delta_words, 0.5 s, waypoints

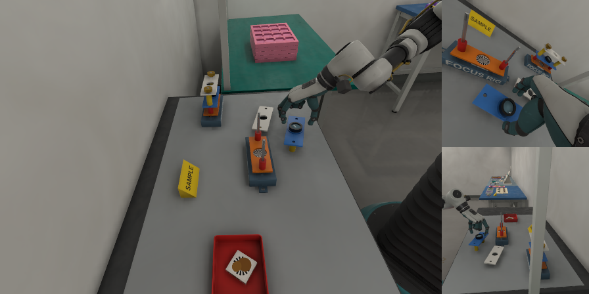R 211 450 603, 0 100 0, -96 0 30, 65, tips 15 7 124, 24 87 125, 6 87 125, -10 40 66, -21 39 59. Base. Camera 538, -5 67 74, 100 7 0

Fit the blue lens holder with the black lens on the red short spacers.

R left 1 down 33 near 1 cw 1 close 11t500506500i500495500m500495500r500501500l500500500 B500500500
